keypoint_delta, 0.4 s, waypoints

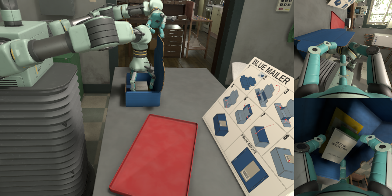R -20 421 907, 0 100 0, -100 0 -8, 95, tips 0 -56 147, 48 28 147, -48 28 146. L 67 185 1050, 8 38 -92, 52 -81 -28, 38, tips 0 27 147, 23 -14 146, -23 -13 147. Base. Camera 1308, 2 47 88, 100 -4 0

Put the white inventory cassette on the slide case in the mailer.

R501484501504499499495499499t500502500i499499500m496502500 L500500500503496499498504502t500500500i500500500m500500500 B500500500
